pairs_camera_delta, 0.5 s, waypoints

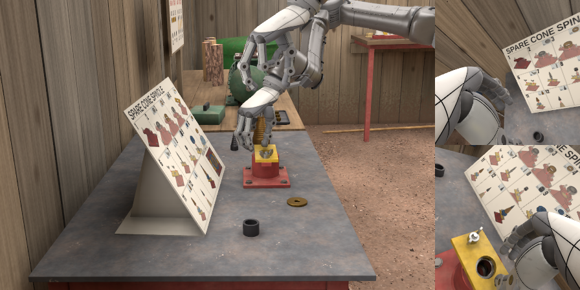R 106 -4 1321, 4 96 29, -89 16 -43, 32, tips 15 28 134, 26 76 136, 7 76 135, -11 43 71. L 103 -127 991, 3 96 29, 95 -12 29, 54, tips 13 -16 134, 25 -86 136, 7 -86 135, -11 -44 72. Base. Camera 474, -3 -96 -29

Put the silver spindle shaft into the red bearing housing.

R: position x=-12 y=-71 z=+5 rotation rx=-0.2 ry=-4.3 rz=-0.8 grip=+1 thumb thumb_x=-1 thumb_y=-2 thumb_z=+0 middle middle_x=+0 middle_y=+0 middle_z=+0 ring ring_x=+0 ring_y=+1 ring_z=+0 | L: position x=+0 y=+0 z=+0 rotation rx=-0.1 ry=+0.0 rz=+0.0 grip=-1 thumb thumb_x=+0 thumb_y=+0 thumb_z=+0 middle middle_x=+0 middle_y=+0 middle_z=+0 ring ring_x=+0 ring_y=+0 ring_z=-1 | base forward=+1 left=+0 turn_left=+0.0
